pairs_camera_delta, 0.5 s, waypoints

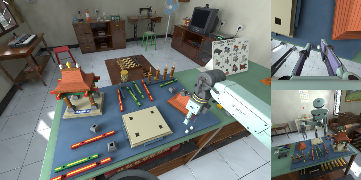R 271 147 570, 0 75 66, 80 -40 46, 30. Base. Camera 567, 0 -75 -66

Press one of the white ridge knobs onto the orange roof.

position x=+8 y=+19 z=+12 rotation rx=+0.1 ry=+5.0 rz=+4.5 | base forward=+0 left=+0 turn_left=+0.0
